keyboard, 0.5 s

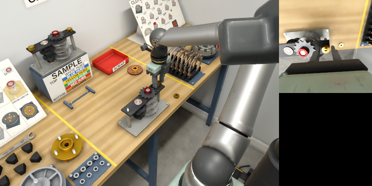R 61 681 766, 0 100 0, 66 0 75, 38. Base. Camera 816, -2 70 72, 100 3 0

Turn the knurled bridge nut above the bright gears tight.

> x22
